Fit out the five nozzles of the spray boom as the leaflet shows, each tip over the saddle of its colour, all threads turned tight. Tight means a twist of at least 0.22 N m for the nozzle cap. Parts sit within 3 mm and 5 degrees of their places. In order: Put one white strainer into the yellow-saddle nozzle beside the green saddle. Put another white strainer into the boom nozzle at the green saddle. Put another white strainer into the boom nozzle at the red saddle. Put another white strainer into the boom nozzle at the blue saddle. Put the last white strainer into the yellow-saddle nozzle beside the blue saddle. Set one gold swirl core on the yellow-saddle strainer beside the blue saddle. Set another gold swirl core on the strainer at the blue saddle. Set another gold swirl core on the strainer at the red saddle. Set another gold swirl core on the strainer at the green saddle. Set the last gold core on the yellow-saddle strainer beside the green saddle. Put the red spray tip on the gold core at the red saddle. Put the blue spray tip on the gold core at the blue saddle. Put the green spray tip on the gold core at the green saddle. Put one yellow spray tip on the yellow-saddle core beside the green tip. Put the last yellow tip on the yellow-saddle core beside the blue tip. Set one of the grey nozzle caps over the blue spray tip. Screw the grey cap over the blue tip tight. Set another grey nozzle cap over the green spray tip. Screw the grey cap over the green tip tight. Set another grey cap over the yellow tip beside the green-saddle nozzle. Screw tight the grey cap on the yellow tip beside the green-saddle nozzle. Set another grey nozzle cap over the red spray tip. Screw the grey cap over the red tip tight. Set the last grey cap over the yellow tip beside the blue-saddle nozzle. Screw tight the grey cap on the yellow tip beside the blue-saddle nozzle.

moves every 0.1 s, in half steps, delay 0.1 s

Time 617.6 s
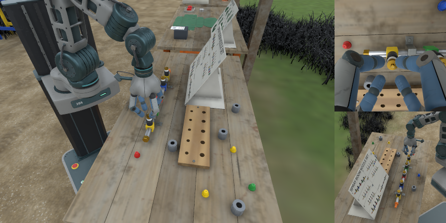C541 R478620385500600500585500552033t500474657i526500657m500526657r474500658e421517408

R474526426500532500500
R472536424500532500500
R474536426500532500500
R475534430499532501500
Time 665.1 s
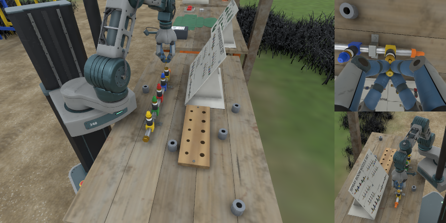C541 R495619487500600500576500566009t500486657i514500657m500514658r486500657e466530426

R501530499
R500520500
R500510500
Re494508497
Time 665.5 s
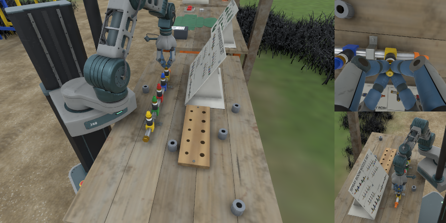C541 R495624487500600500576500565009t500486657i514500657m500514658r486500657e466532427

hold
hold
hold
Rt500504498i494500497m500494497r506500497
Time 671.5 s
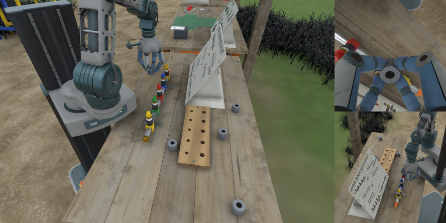C541 R480613463500600501512499599028t500476656i523500657m500523657r477500657e452520401

R562446499500438500500
R551476499500454500500
R535496500499472499500
R517502500499488499500
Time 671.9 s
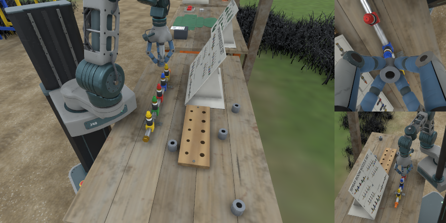C541 R491606462500600500478500598028t500476656i523500657m500523657r477500657e456521402

hold
hold
R500516500
R500534500
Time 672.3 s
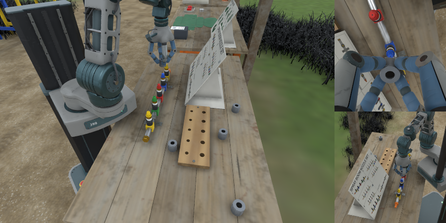C541 R491607463500600500477500597028t500476656i523500657m500523657r477500657e456521403

R499550499
R500554500
R500546500
R500534500
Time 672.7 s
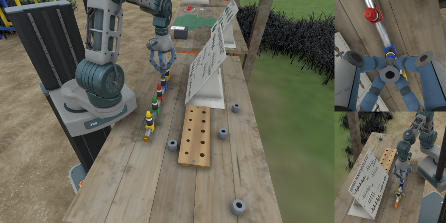C541 R491617463500600500477500597028t500476656i523500657m500523657r477500657e458523406

R499526499
R499524499
R500524500
R500524500
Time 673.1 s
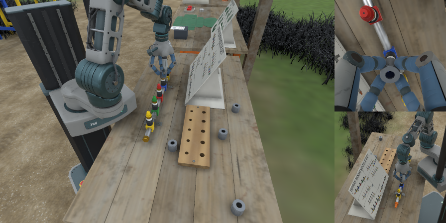C541 R491623462500600500477500597028t500476656i523500657m500523657r477500657e459524407

R500524500
R500522500
hold
R499504499
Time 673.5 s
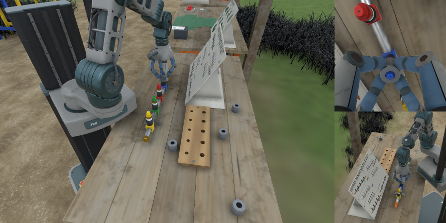C541 R491627463500600500477500597027t500476656i524500657m500523657r477500657e460525409

hold
hold
R500502497500544500500
R501502499500588500500
R500502497500610500500
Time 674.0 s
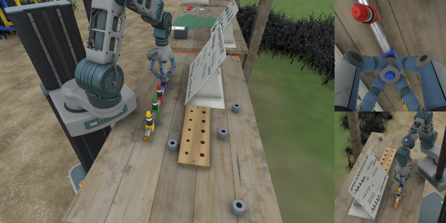C541 R491627463500600501496499600027t500476656i523500657m500523657r477500657e460524409

R500502497500612500500e499510501
R499502499499614501500
R499502499500614500500
R500504500500612500500
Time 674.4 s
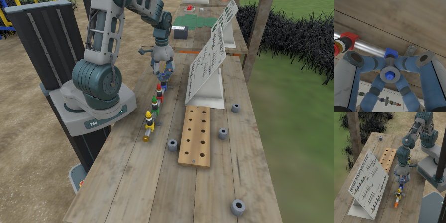C541 R491627463500600500569500573027t500476656i523500657m500523657r477500657e459525409

R499502499500612500500
R500502500499614501500
R500502500499614501500
R500502500500612500500
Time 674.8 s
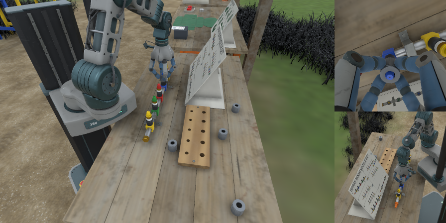C541 R491627462500600500600500502027t500476656i523500657m500523657r477500657e459526409

R500502500500612500500
R500502500500612500500
R500502500500612500500
R500502500500614500500
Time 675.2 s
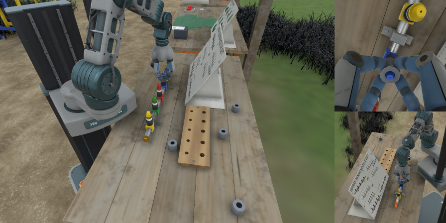C541 R491627462500600500572500430027t500476656i523500657m500523657r477500657e459526409

R500502500500614500500
R500502500500612500500e497508497
R500502500500606500500
R500502500500570500500
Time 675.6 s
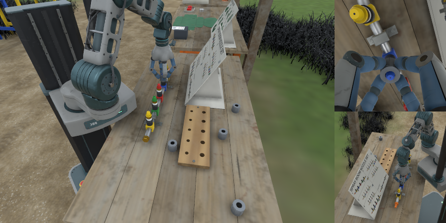C541 R491627462500600500510500400027t500476656i523500657m500523657r477500657e459526409

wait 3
Rt500506498i489500496m500490496r510500496
Rt500499500i501500500m500501500r501500500
Rt500498500i502500500m500502500r498500500
Rt500497500i503500500m500503500r497500500
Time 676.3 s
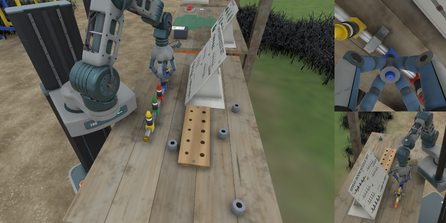C541 R491627462500600500480500402030t500475657i525500657m500524657r476500657e459527408

hold
Rt500498500
Rt500499500i502500500m500503500r498500500
Rt500499500r498500500
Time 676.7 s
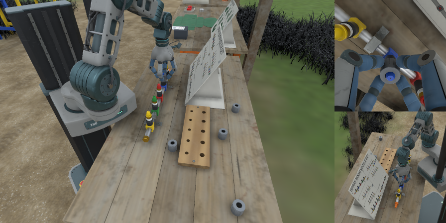C541 R491627462500600500480500402036t500472657i527500657m500527657r473500657e459527408

R500500500500476500500i502500500r498500500
R500500500500434500500r498500500
R500500500500402500500t500499500m500501500
R500500500500390500500
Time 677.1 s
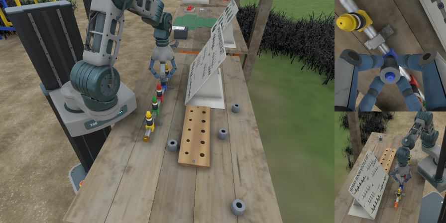C541 R491627462500600500519500402038t500471657i529500657m500529657r471500657e459527409

R500500500500386500500
R500498500500386500500
R500498500500388500500
R500500500500388500500
